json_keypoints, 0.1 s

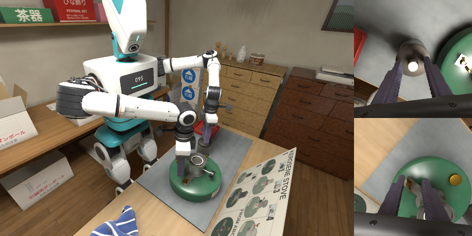R 507 -127 150, 0 0 -100, -60 80 0, 34. L 471 149 119, 0 0 -100, 64 -77 0, 42. Base. Camera 755 -507 682, -50 68 -54, 79 61 5
{"right": {"points": [507.7, -126.8, 270.1, 523.5, -148.3, 150.1, 490.9, -105.2, 150.2]}, "left": {"points": [471.1, 149.2, 238.7, 491.3, 125.2, 118.7, 451.2, 172.9, 118.6]}, "base": [0.0, 0.0, 0.000]}

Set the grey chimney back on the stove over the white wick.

{"right": {"points": [507.7, -126.9, 269.7, 523.5, -148.5, 149.7, 490.9, -105.3, 149.8]}, "left": {"points": [471.5, 149.6, 238.9, 478.8, 140.9, 118.9, 464.4, 158.0, 118.9]}}
